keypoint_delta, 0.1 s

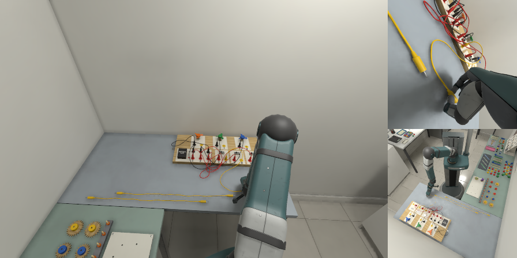R 291 867 532, 36 93 3, -9 0 100, 0, tips 18 35 106, 19 57 107, 6 44 65. Base. Camera 872, 0 63 77, 100 0 0

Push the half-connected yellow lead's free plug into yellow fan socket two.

R505460512488504503491503503t500507497i501493496m500500498 B500500500
